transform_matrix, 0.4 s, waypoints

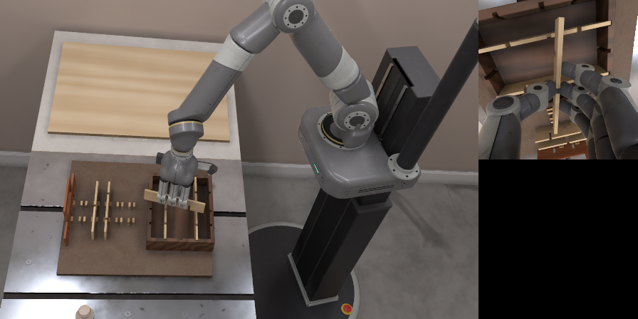R 537 8 995, 4 9 -100, 45 89 10, 0, tips 0 -13 175, 30 9 178, 0 9 178, -30 10 178. Base. Camera 855 967 2384, -30 -58 -76, -95 28 16
matrix: -0.893 0.447 0.045 0.537 0.450 0.889 0.088 0.008 -0.001 0.099 -0.995 0.995; gripper: 0.000; thumb: 0.000 -0.013 0.175; index: 0.030 0.009 0.178; middle: 0.000 0.009 0.178; ring: -0.030 0.010 0.178
base: 0.000 0.000 0.000

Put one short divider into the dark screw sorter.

matrix: -0.972 0.232 0.020 0.517 0.233 0.968 0.095 0.015 0.002 0.097 -0.995 0.989; thumb: 0.000 0.011 0.162; index: 0.030 -0.003 0.172; middle: 0.000 -0.005 0.172; ring: -0.030 -0.001 0.173
